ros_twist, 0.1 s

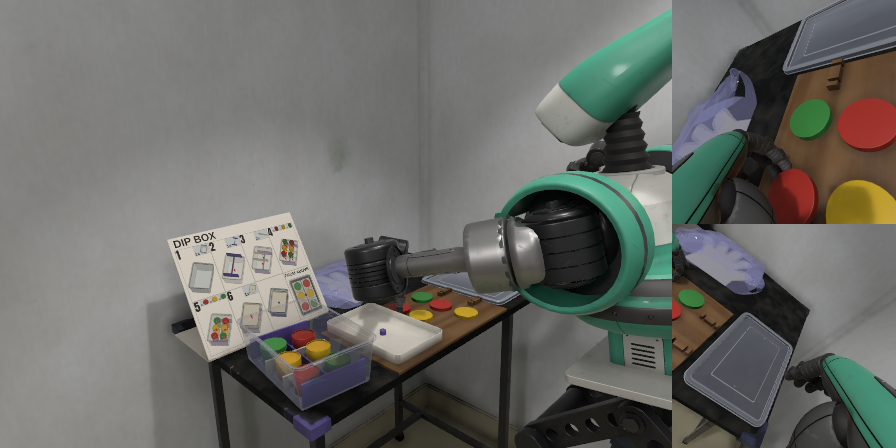R 353 -385 999, 1 0 -100, 100 1 1, 96, tips 15 -12 123, 21 106 124, 4 106 125, -13 107 122, -28 104 102. L 581 -32 811, 1 0 -100, -68 74 0, 55, tips 15 -12 124, 24 -81 125, 6 -82 125, -10 -40 63, -21 -39 57. Base. Camera -221 845 1341, 74 -62 -24, -65 -76 -5

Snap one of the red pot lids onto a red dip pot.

right_twist: {linear: {x: 0.000, y: 0.000, z: 0.000}, angular: {x: 0.00, y: 0.00, z: 0.00}}
right_gripper: {position: 0.096}
right_thumb: {thumb_x: 0.000, thumb_y: 0.000, thumb_z: 0.000}
right_index: {index_x: 0.000, index_y: 0.000, index_z: 0.000}
right_middle: {middle_x: 0.000, middle_y: 0.000, middle_z: 0.000}
right_ring: {ring_x: 0.000, ring_y: 0.000, ring_z: 0.000}
right_little: {little_x: 0.000, little_y: 0.000, little_z: 0.000}
left_twist: {linear: {x: 0.002, y: 0.001, z: 0.069}, angular: {x: 0.00, y: 0.00, z: 0.00}}
left_gripper: {position: 0.039}
left_thumb: {thumb_x: 0.000, thumb_y: 0.000, thumb_z: 0.000}
left_index: {index_x: 0.000, index_y: 0.000, index_z: 0.000}
left_middle: {middle_x: 0.000, middle_y: 0.012, middle_z: -0.002}
left_ring: {ring_x: 0.000, ring_y: 0.000, ring_z: 0.000}
left_little: {little_x: 0.000, little_y: 0.000, little_z: 0.000}
cmd_vel: {linear: {x: 0.000, y: 0.000}, angular: {z: 0.00}}
